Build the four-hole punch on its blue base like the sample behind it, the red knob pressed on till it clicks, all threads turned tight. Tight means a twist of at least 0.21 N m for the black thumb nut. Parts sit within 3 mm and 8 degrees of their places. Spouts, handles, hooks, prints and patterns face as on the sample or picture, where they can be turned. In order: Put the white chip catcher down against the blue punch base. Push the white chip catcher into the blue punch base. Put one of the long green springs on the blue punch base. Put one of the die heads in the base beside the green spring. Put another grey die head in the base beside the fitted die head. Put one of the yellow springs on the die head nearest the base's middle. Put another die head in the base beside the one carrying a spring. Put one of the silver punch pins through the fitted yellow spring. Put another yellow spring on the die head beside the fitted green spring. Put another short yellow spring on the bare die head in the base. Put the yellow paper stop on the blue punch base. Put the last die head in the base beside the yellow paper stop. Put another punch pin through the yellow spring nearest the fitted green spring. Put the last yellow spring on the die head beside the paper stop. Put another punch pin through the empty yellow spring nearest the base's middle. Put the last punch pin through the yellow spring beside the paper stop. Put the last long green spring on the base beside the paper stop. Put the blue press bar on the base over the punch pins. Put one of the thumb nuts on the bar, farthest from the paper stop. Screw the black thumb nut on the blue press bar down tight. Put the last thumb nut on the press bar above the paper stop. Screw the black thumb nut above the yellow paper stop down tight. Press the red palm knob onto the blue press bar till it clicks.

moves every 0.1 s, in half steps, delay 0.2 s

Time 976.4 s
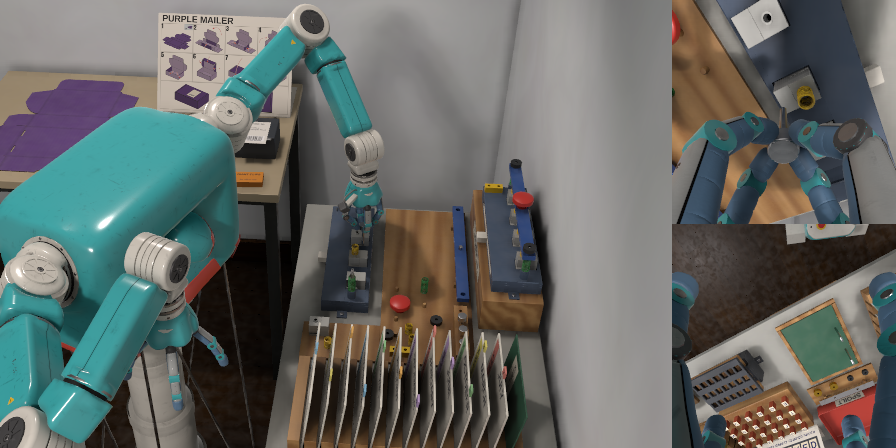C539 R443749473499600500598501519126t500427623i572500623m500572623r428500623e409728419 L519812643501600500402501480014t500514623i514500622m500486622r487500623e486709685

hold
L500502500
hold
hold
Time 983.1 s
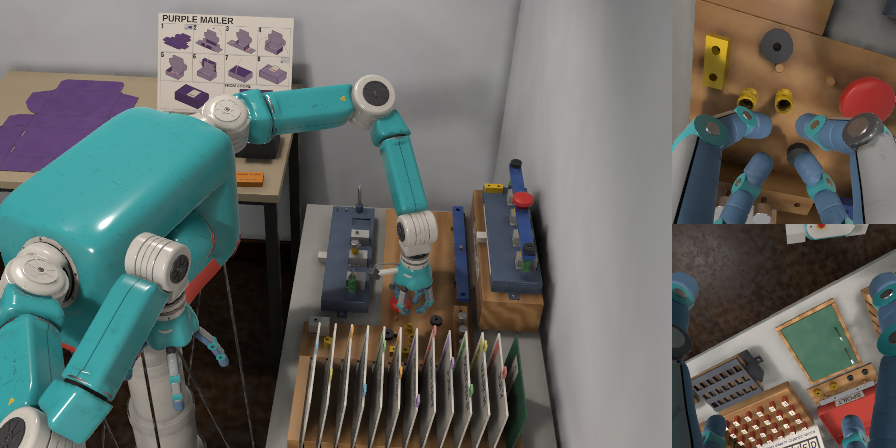C539 R443749473499600500598501519126t500427623i572500623m500572623r428500623e409728419 L547828590500600500418500557026t500519623i520500623m500480623r481500623e524732644

hold
hold
L497496502
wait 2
L498498501
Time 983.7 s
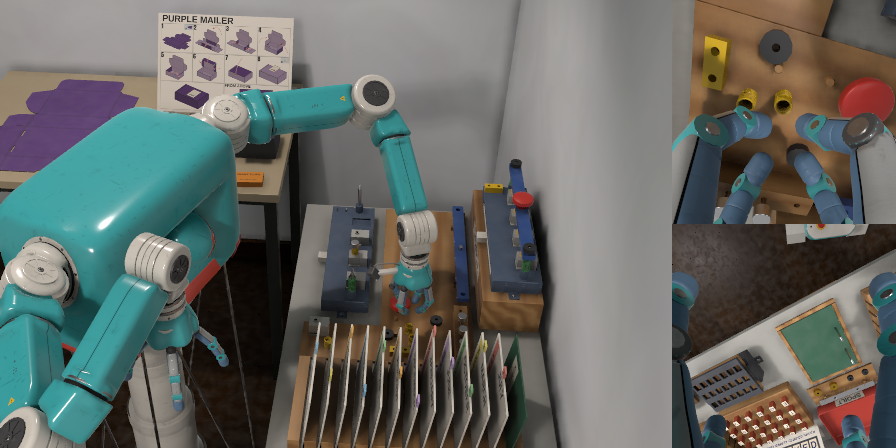C539 R443749473499600500598501519126t500427623i572500623m500572623r428500623e409728419 L547828590500600500418500557026t500519623i520500623m500480623r481500623e524732644

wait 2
L498506501
L498520501
L500538500
L502550499
L500550500
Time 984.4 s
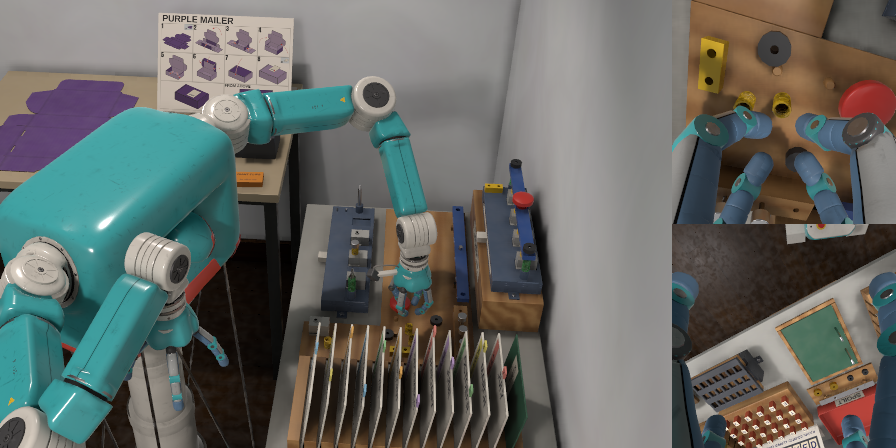C539 R443749473499600500598501519126t500427623i572500623m500572623r428500623e409728419 L547831590500600500417500556026t500519623i520500623m500480623r481500623e525735643

L498542501t500496500i496500500m500504500r504500500
L498528501i495500500r505500500
L497518500t500495500i495500500m500505500r505500500
Lt500495500i495500500m500505500r505500500
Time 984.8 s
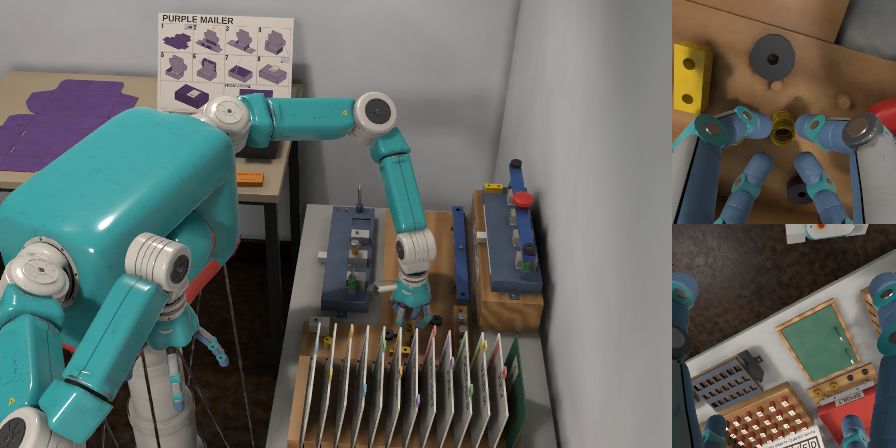C539 R443749473499600500598501519126t500427623i572500623m500572623r428500623e409728419 L547842590499600500417499556022t500517623i518500623m500482623r482500623e525741640

L498500501t500495500i495500500m500505500r505500500
Lt500495500i495500500m500505500r505500500
Lt500498499i496500498m500504498r504500498
Lt500494496i490500494m500510494r510500494
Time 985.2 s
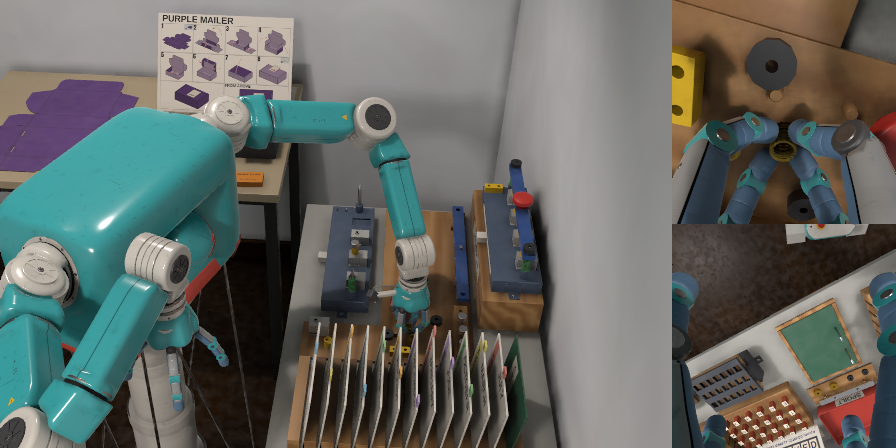C539 R443749473499600500598501519126t500427623i572500623m500572623r428500623e409728419 L547844590500600500418500557014t500513624i514500624m500485624r486500624e525742640

Lt500490494i485500491m500515491r515500491
Lt500490494r515500491
hold
L498496501r514500492
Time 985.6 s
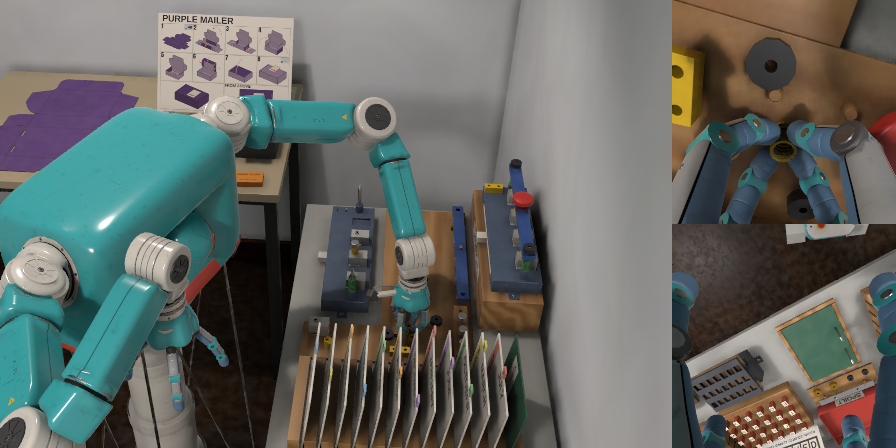C539 R443749473499600500598501519126t500427623i572500623m500572623r428500623e409728419 L547844590500600500418500557012t500512623i513500623m500487623r488500623e525742640

L498486501
L498470501
L497450502e501462512
L490434510499502498500
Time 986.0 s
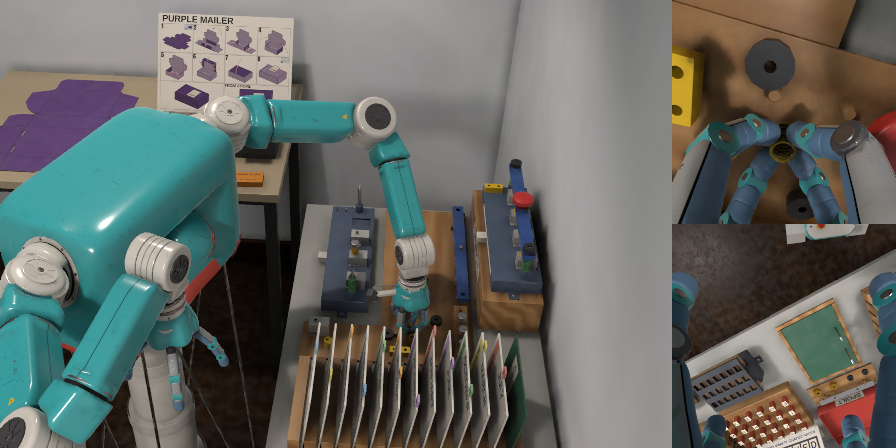C539 R443749473499600500598501519126t500427623i572500623m500572623r428500623e409728419 L547842590499600500418499557012t500512623i513500623m500487623r488500623e525740641

L470434533499508498500
L449446556500512500500
L439454566500514500500
L438458567500516500500
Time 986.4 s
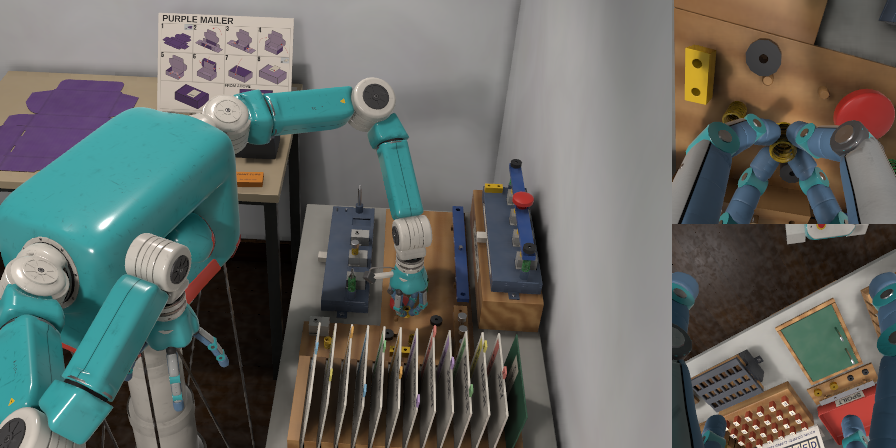C539 R443749473499600500598501519126t500427623i572500623m500572623r428500623e409728419 L543829595500600500420501560012t500512623i513500623m500487623r488500623e522730651

L436458568501516502500
L436460568501516502500
L437460570500516500500
L439464566500514500500
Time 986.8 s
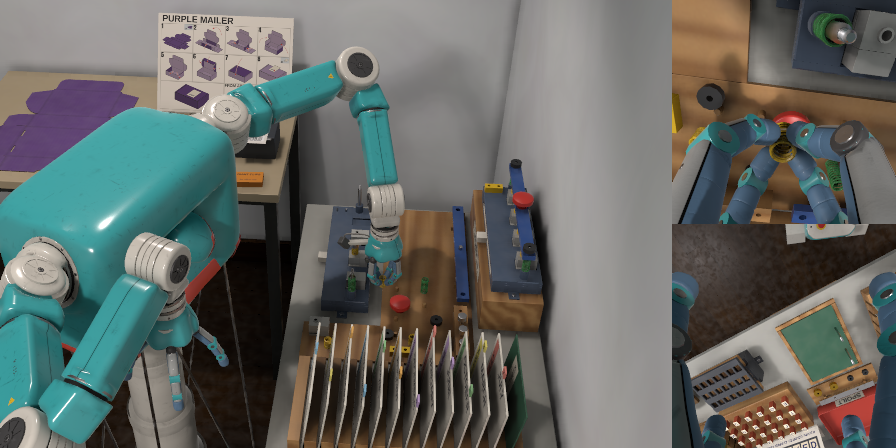C539 R443749473499600500598501519126t500427623i572500623m500572623r428500623e409728419 L529820610500600500427500569012t500512623i513500623m500487623r488500623e511721667

L453490550501510502500
L470520533501508502500
L486542515
L495550504e524522482
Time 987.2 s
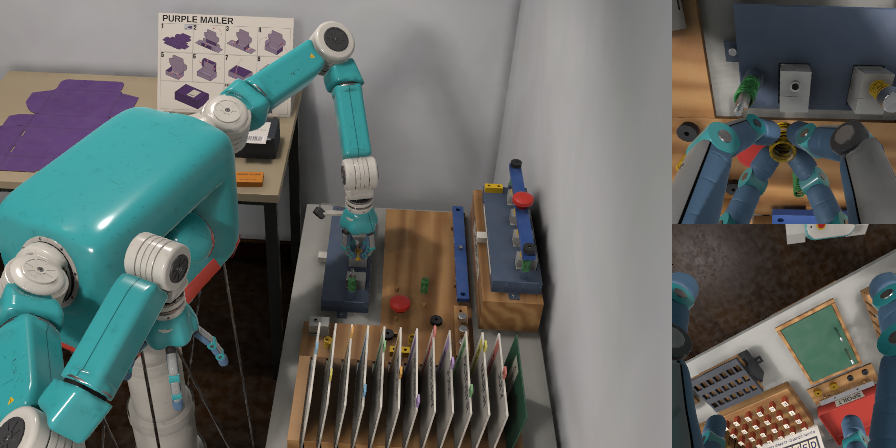C539 R443749473499600500598501519126t500427623i572500623m500572623r428500623e409728419 L517816622500600500434500575012t500512623i513500623m500487623r488500623e501717676

L498544501
L500528500
L498514501
hold
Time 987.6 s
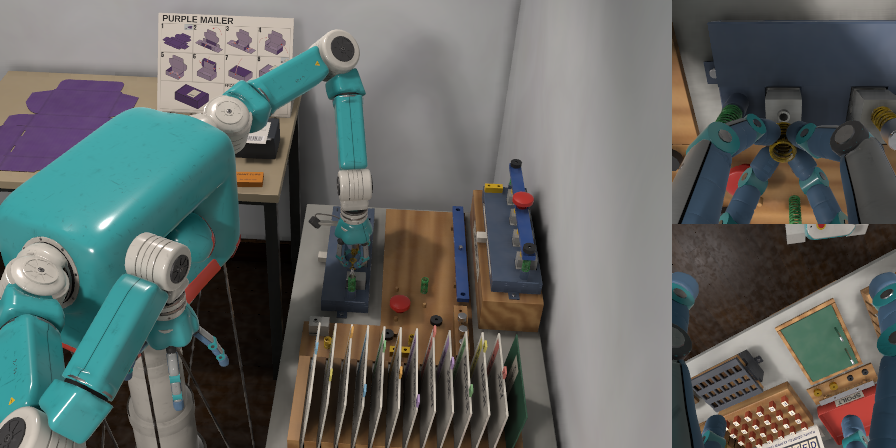C539 R443749473499600500598501519126t500427623i572500623m500572623r428500623e409728419 L516826624500600500435500576012t500512623i513500623m500487623r488500623e506721673

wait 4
L500496500
hold
L500498500
L500498500
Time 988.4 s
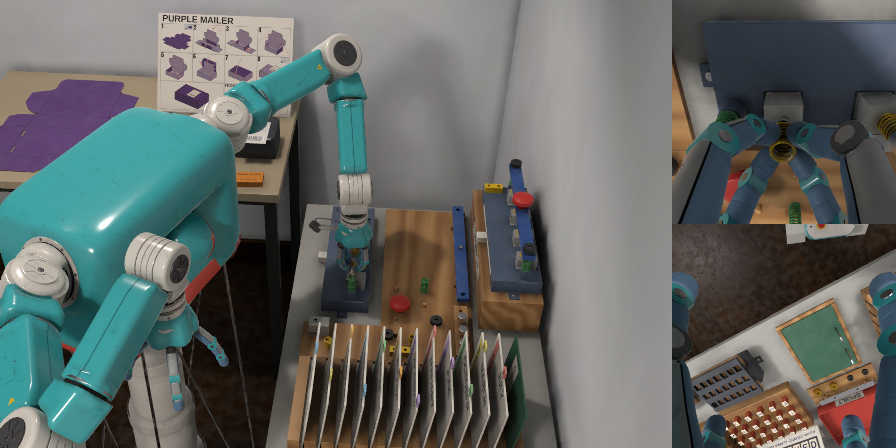C539 R443749473499600500598501519126t500427623i572500623m500572623r428500623e409728419 L516827624500600500435500576012t500512623i513500623m500487623r488500623e506722673

hold
L500498500
L498504501
L498512501502498499500
L500514503
L500512500
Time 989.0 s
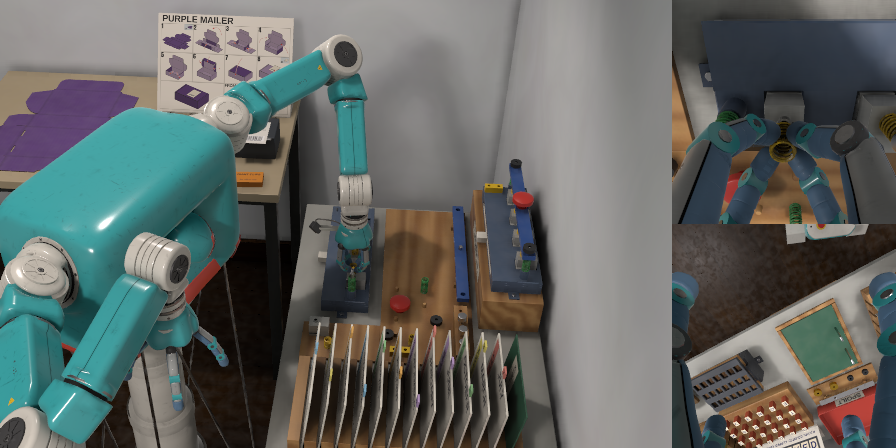C539 R443749473499600500598501519126t500427623i572500623m500572623r428500623e409728419 L516829624500600500435500576012t500512623i513500623m500487623r488500623e507723672

hold
L498502501
hold
hold
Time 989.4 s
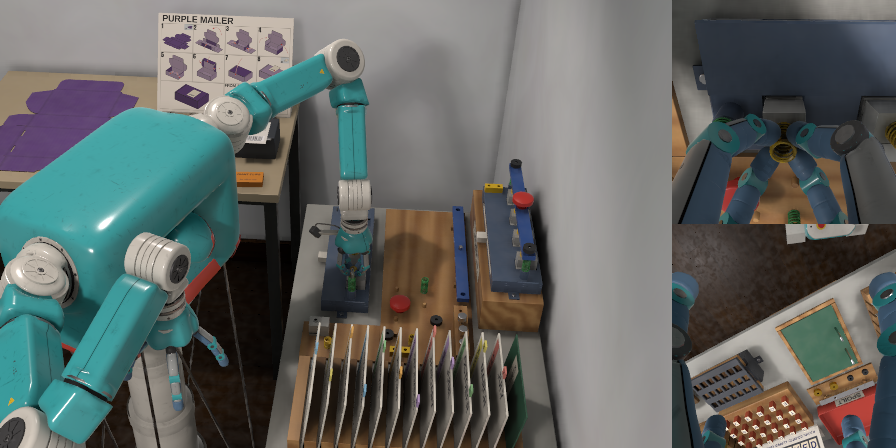C539 R443749473499600500598501519126t500427623i572500623m500572623r428500623e409728419 L517831624500600501434500576011t500512622i512500623m500487623r488500623e507724672

Lt500493497i489500495m500511495r511500495
Lt500498499i496500498m500504498r504500498
Lt500501500i501500500m500499500r499500500
Lt500502500i502500500m500498500r498500500
Lt500503500i503500500m500497500r497500500
Lt500504500i504500500m500496500r496500500
Lt500504500i504500500m500496500r495500500
Lt500503500
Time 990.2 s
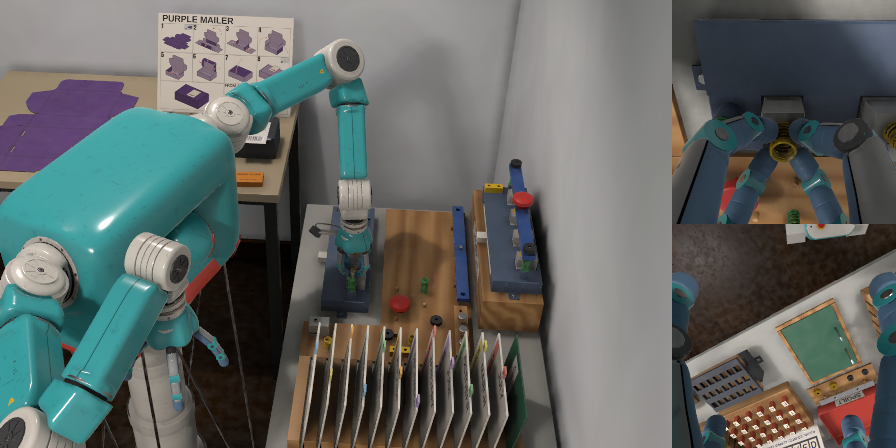C539 R443749473499600500598501519126t500427623i572500623m500572623r428500623e409728419 L516831624500600501434500576018t500515623i515500623m500484623r485500623e507724672

Lt500502500i502500500r498500500
hold
Lt500501500i501500500
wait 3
L498496501
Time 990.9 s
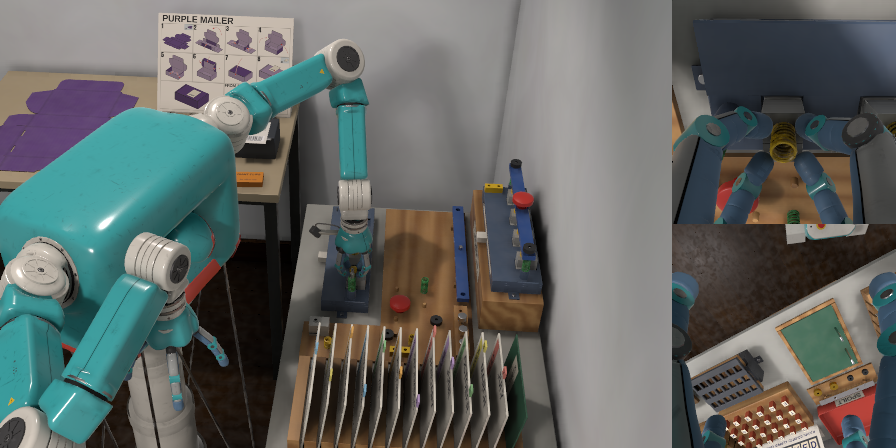C539 R443749473499600500598501519126t500427623i572500623m500572623r428500623e409728419 L516831624500600501434500576026t500520623i519500623m500481623r481500623e507724672

L498484501
L500468500
L500444497
L502428493500502500500
L521442472500508500500
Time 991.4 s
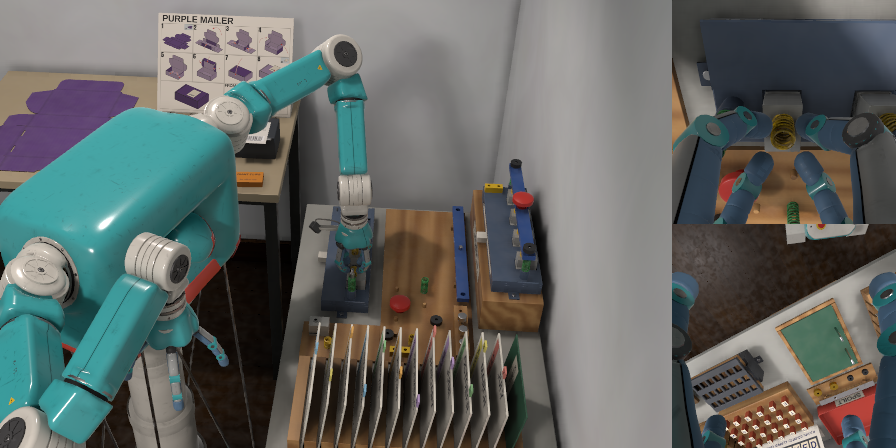C539 R443749473499600500598501519126t500427623i572500623m500572623r428500623e409728419 L517824624500600501435500576026t500520623i519500623m500481623r481500623e505720674

L540468447500516500500
L556494428500520500500
L563510420500522500500e563524428
L562516419500522500500e559524426
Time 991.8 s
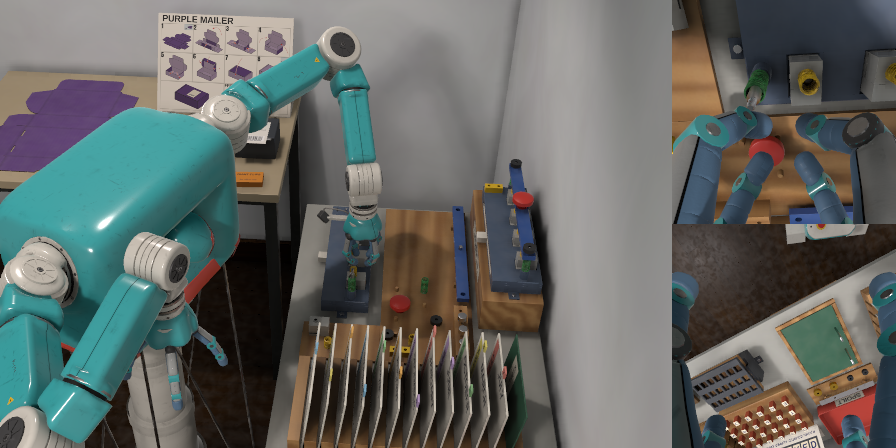C539 R443749473499600500598501519126t500427623i572500623m500572623r428500623e409728419 L525817613500600501443500582026t500520623i519500623m500481623r481500623e510719669

L559516418500522500500e553526420
L559516418498522501500
L560516420500522500500
L553518428499520498500
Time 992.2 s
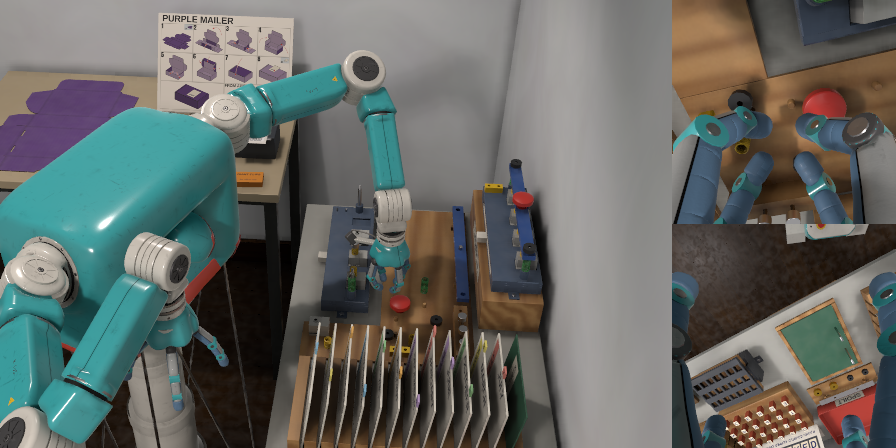C539 R443749473499600500598501519126t500427623i572500623m500572623r428500623e409728419 L538821595499600500458499591026t500520623i519500623m500481623r481500623e521725651

L543520440499516498500
L526520465500510500500
L509520488
L502512499499500498500
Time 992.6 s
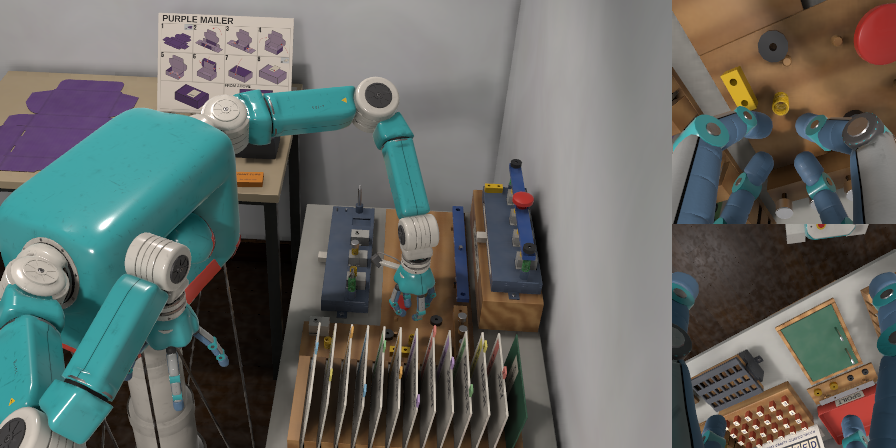C539 R443749473499600500598501519126t500427623i572500623m500572623r428500623e409728419 L548826582499600501469499595026t500520623i519500623m500481623r481500623e526732638

hold
hold
hold
L498508501
L498520501
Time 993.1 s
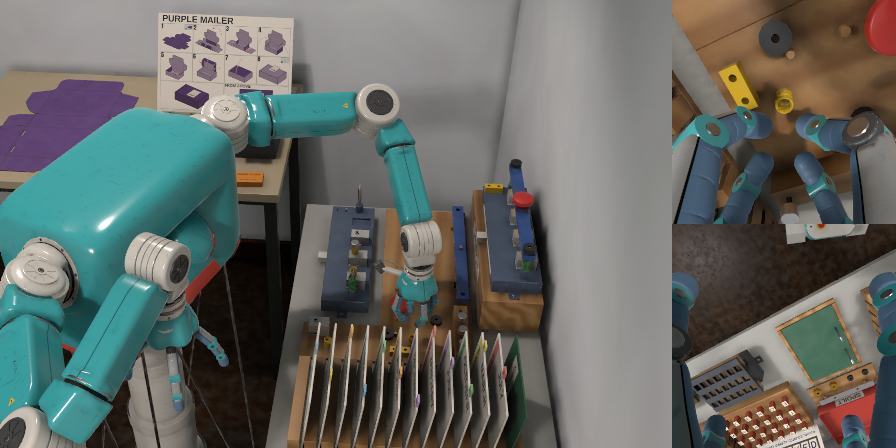C539 R443749473499600500598501519126t500427623i572500623m500572623r428500623e409728419 L549828581500600500469500595026t500520623i519500623m500481623r481500623e526733637

L498536501
L500548503e501528484
L497552502e502530479
L498542501t500496500i496500500m500504500r504500500
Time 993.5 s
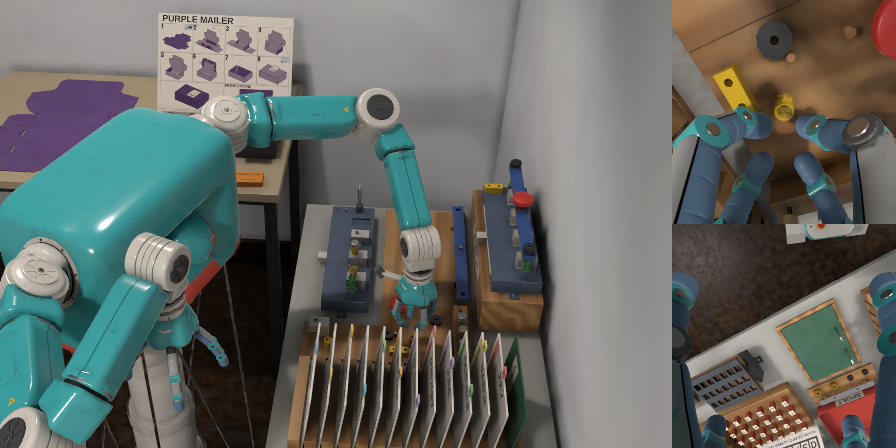C539 R443749473499600500598501519126t500427623i572500623m500572623r428500623e409728419 L549834582500600500469500595026t500520623i519500623m500481623r481500623e527738635

L498530501t500495500i495500500m500505500r505500500
L500518500t500495500i495500500m500505500r505500500
L498508501t500495500i495500500m500505500r505500500
Lt500495500i495500500m500505500r505500500
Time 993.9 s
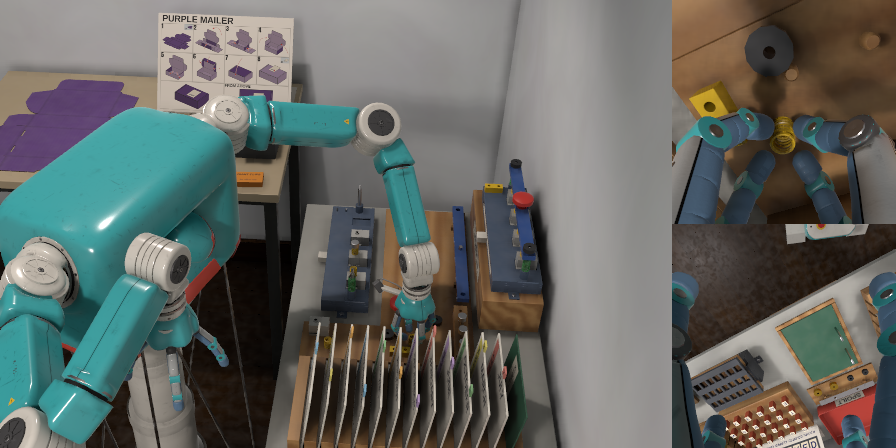C539 R443749473499600500598501519126t500427623i572500623m500572623r428500623e409728419 L549843582500600500469500595018t500516623i516500623m500484623r484500623e527742632

Lt500501500i497500500m500501500
Lt500497498i494500497m500507497r506500497
Lt500492495i489500493m500512493r511500493
Lt500489494i485500491m500515491r515500491
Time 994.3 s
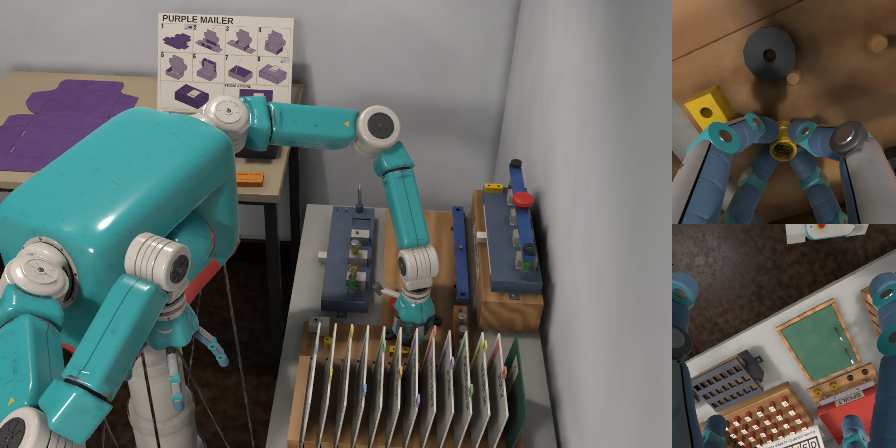C539 R443749473499600500598501519126t500427623i572500623m500572623r428500623e409728419 L548844582500600500469500595015t500514624i514500624m500486624r486500624e526743632

hold
hold
L500484500
L498468504
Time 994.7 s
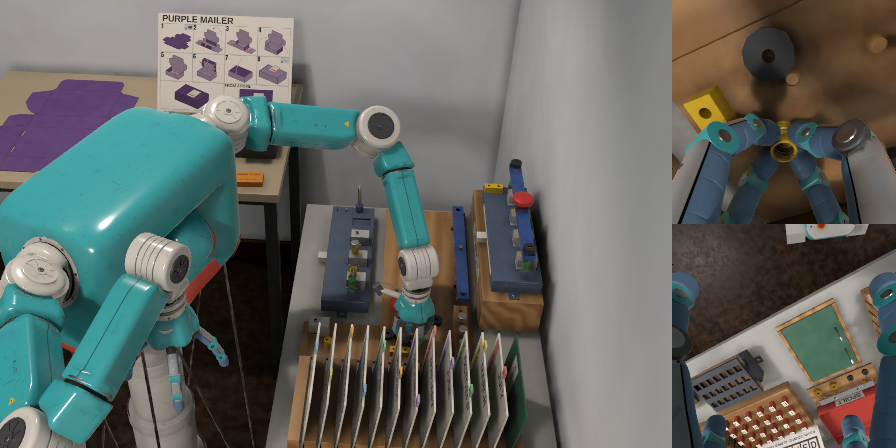C539 R443749473499600500598501519126t500427623i572500623m500572623r428500623e409728419 L548844582500600500469500595012t500513622i513500623m500487623r488500623e526743632

L492456519
L484452539
L478456567
L469468588
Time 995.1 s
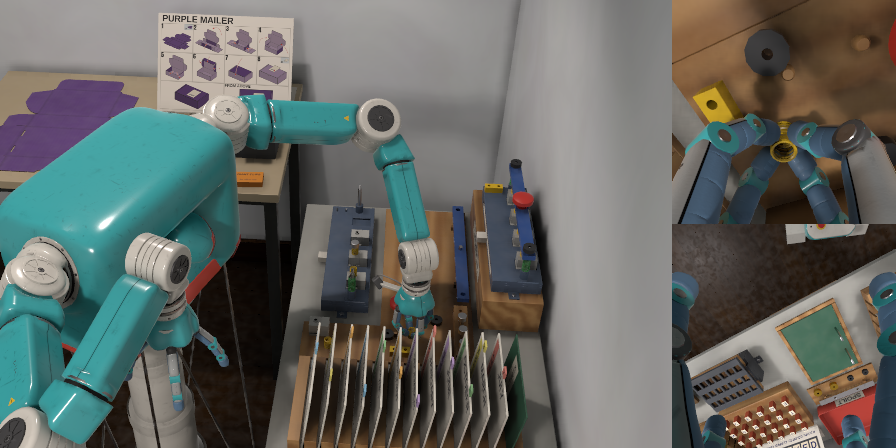C539 R443749473499600500598501519126t500427623i572500623m500572623r428500623e409728419 L547837585500600500469500595012t500513622i513500623m500487623r488500623e526736639

L463476598
L464476599
L465474596e455460576
L464474599e452456569
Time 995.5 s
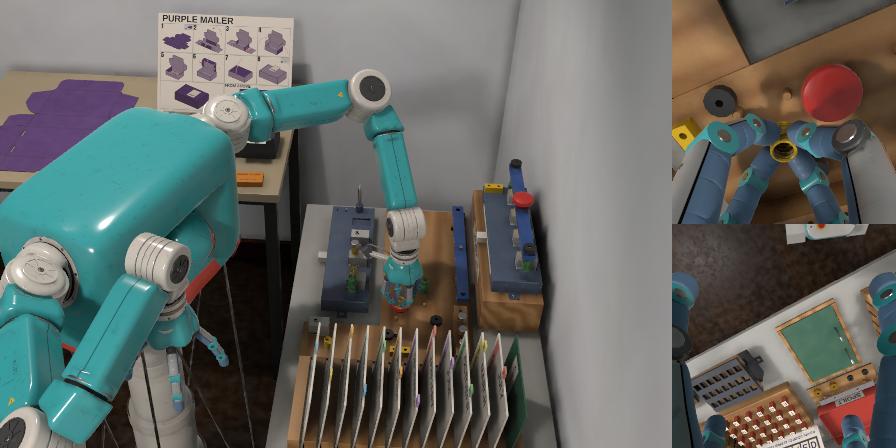C539 R443749473499600500598501519126t500427623i572500623m500572623r428500623e409728419 L541831604500600500469500595012t500513622i513500623m500487623r488500623e519728657

L466474598e443462570
L466474598e436466568
L463474598e434464559
L465474596
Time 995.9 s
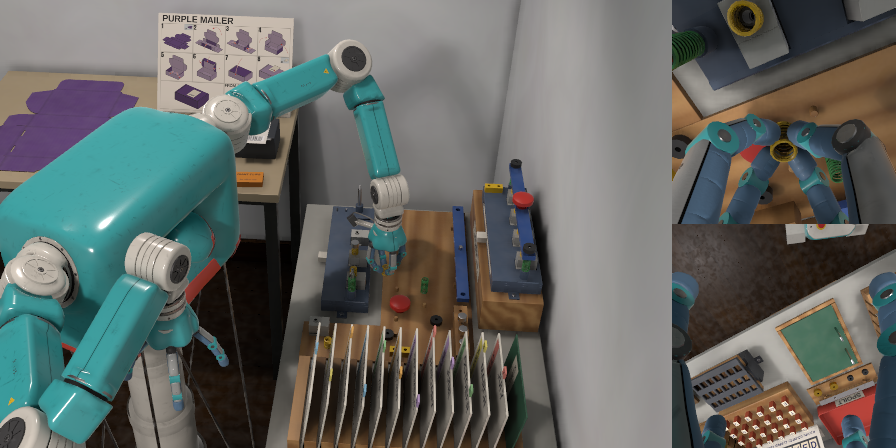C539 R443749473499600500598501519126t500427623i572500623m500572623r428500623e409728419 L533825625500600500469500595012t500513622i513500623m500487623r488500623e506720673

L465476596
L465478596
L467482592
L470490587
